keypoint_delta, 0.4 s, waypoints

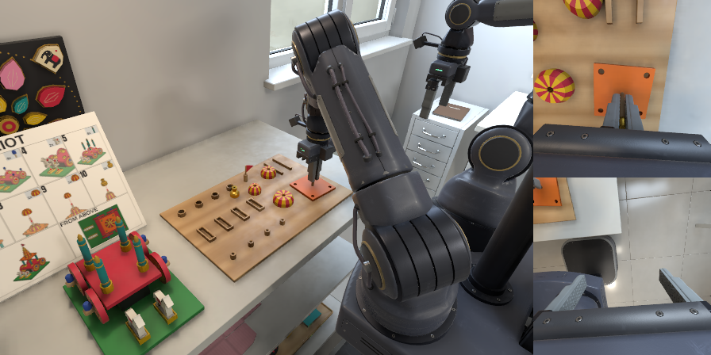R 444 338 830, 0 100 0, 71 0 71, 110. L 150 551 812, 0 100 0, 77 0 63, 7. Base. Camera 600, 1 57 82, 100 -3 0

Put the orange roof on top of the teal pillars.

R500500500 L489460492495501495506501504 B500500500
